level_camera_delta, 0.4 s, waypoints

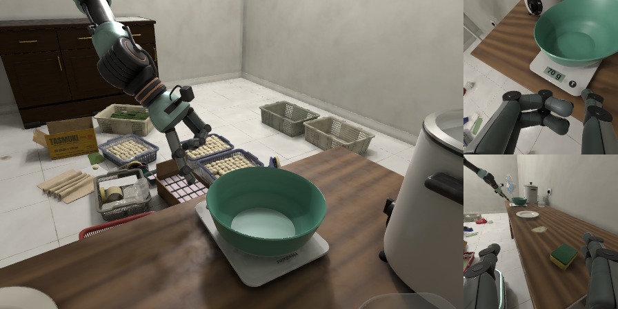R -877 249 -10, 97 19 14, 16 -12 -98, 126, tips 0 -75 146, 12 74 147, -12 74 147. L -43 301 552, 67 73 -13, -44 26 -86, 36, tips 0 75 146, 12 22 97, -12 22 97. Camera 402, 1 48 88, 100 -2 0

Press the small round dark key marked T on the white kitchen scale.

R501500500 L491492495502499500535t500488500i500440548m500440548
